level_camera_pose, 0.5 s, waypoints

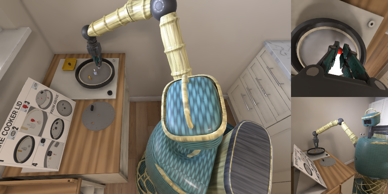R -330 773 812, 0 100 0, 100 0 3, 13. Base. Camera 1672, 1 84 55, 100 -1 0
R418693453500600500600500503013 B500500500

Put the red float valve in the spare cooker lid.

R418693453500600500600500503000
